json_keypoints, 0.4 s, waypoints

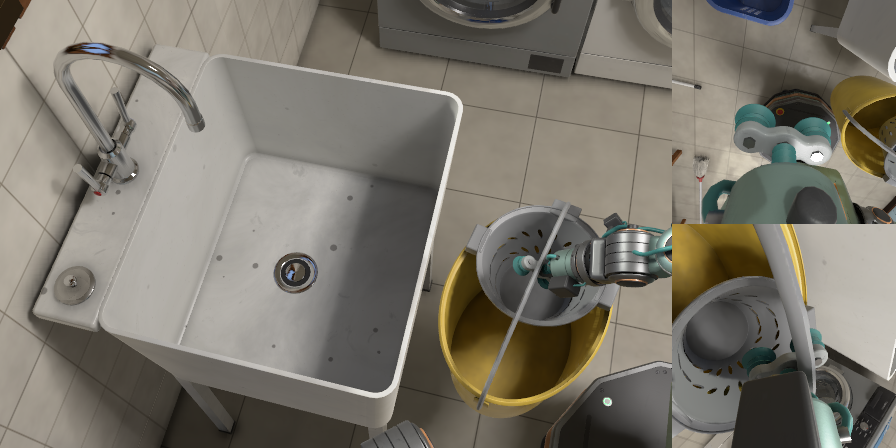R 420 -172 819, 63 -8 -77, 77 -8 63, 40. L 544 226 970, 0 0 -100, 0 -100 0, 40. Camera 507 353 1989, 19 -41 -89, -96 -26 -8
{"right": {"points": [343.9, -162.4, 911.4, 396.5, -169.2, 799.6, 442.6, -174.2, 837.7]}, "left": {"points": [543.8, 226.1, 1090.1, 543.7, 196.1, 970.1, 543.7, 256.1, 970.2]}}

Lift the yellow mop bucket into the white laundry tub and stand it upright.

{"right": {"points": [342.5, -162.1, 942.8, 395.5, -169.5, 831.3, 441.4, -174.6, 869.6]}, "left": {"points": [543.3, 226.5, 1119.0, 543.3, 196.6, 999.0, 543.3, 256.6, 999.0]}}
